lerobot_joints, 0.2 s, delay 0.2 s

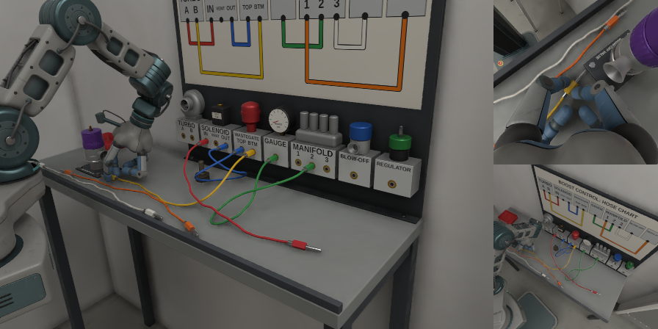R joints -51 46 35 104 -39 60 19, 429 287 12, -42 28 -86, 88 35 -32, 27, tips 0 -26 162, 2 0 152, 0 20 124, -21 0 124. Torso joints 560. Base. Camera 61 -771 431, 57 74 -36, 78 -63 -5
{"j1.pos": -51.3, "j2.pos": 45.8, "j3.pos": 34.7, "j4.pos": 104.4, "j5.pos": -39.4, "j6.pos": 59.5, "j7.pos": 19.0, "grip.pos": 17, "thumb_x.pos": 0.0, "thumb_y.pos": -25.8, "thumb_z.pos": 162.2, "index_x.pos": 2.1, "index_y.pos": 0.0, "index_z.pos": 151.7, "middle_x.pos": 0.0, "middle_y.pos": 20.4, "middle_z.pos": 124.0, "ring_x.pos": -20.7, "ring_y.pos": 0.0, "ring_z.pos": 124.4, "t1.pos": 560.4, "forward.pos": 0.0, "left.pos": 0.0, "turn_left.pos": 0.0}

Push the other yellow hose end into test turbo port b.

{"j1.pos": -51.6, "j2.pos": 46.0, "j3.pos": 34.5, "j4.pos": 104.9, "j5.pos": -38.6, "j6.pos": 58.7, "j7.pos": 18.3, "grip.pos": 8, "thumb_x.pos": 0.0, "thumb_y.pos": -18.0, "thumb_z.pos": 159.4, "index_x.pos": 1.1, "index_y.pos": 0.0, "index_z.pos": 151.9, "middle_x.pos": 0.0, "middle_y.pos": 21.2, "middle_z.pos": 124.7, "ring_x.pos": -20.5, "ring_y.pos": 0.0, "ring_z.pos": 123.9, "t1.pos": 560.0, "forward.pos": 0.0, "left.pos": 0.0, "turn_left.pos": 0.0}
